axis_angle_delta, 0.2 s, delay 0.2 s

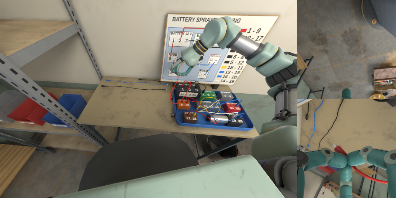R 532 -232 203, 21 46 -86, -97 24 -11, 2, tips 0 -8 130, 9 4 132, -8 3 132. L 220 383 326, 0 0 -100, 0 -100 0, 142, tips 0 82 147, 71 -41 147, -71 -41 147. Base. Head -10 50. Camera 100 -13 530, 63 -11 -77, -17 -99 0

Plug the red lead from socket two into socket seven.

right position: -3.3 -13.5 1.3; rotation: 0.18 0.49 -0.85 38.0; gripper: 0.0; thumb: 0.0 0.2 -0.1; index: -0.7 -0.2 -0.4; middle: 0.7 -0.3 -0.5
left position: 0.0 0.0 0.0; rotation: 0.79 0.61 -0.09 0.1
base: 0.0 0.0 0.0
